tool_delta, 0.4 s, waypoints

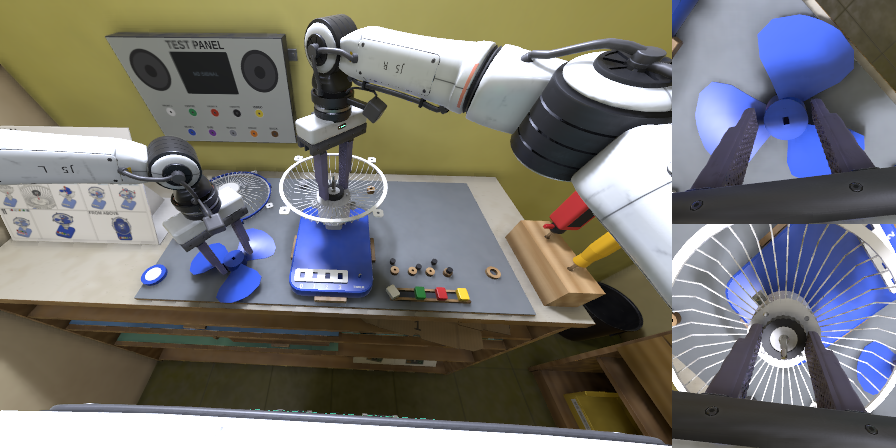R -5 333 396, 0 100 0, -76 0 -65, 48. L -237 449 282, 0 100 0, -65 0 -76, 59. Camera 490, 0 76 65, 100 0 0

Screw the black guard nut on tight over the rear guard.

R500500504500500516492 L500500500500499501500
